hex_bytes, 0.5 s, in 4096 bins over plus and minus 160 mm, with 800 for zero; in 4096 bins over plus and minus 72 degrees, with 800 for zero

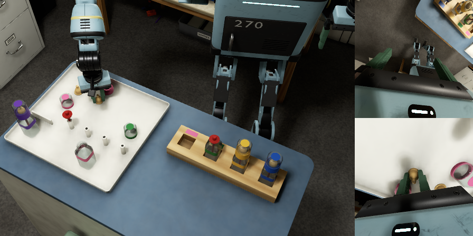R -296 1219 985, -1 100 0, -96 -1 -29, 23. L 478 822 862, 0 100 0, -99 0 12, 110. Base. Camera 2019, 0 81 59, 100 0 0

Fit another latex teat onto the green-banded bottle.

9876BD4B97FE80275AD20800800800800800800000800800800
